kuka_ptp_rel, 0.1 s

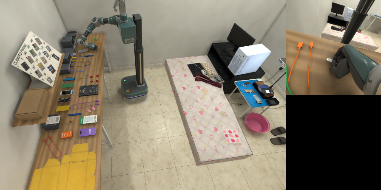R joints 78 36 -115 62 -70 103 49, 452 -299 -2, -19 -36 -91, -95 31 7, 0, tips 20 42 100, 18 58 107, 7 44 71, -10 40 63, -21 39 57. Torso joints 698. Base. Camera 292 1606 1305, -16 -58 -80, -96 27 -1

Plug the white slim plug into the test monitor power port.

PTP_REL {A1 -0.01, A2 -0.03, A3 0.00, A4 -0.06, A5 0.00, A6 0.01, A7 -0.03}
GRIP(0.4)
SET_thumb({thumb_x 0.1, thumb_y 0.9, thumb_z -0.3})
SET_index({index_x 1.0, index_y -1.3, index_z -1.1})
SET_little({little_x 0.0, little_y 1.0, little_z -0.8})
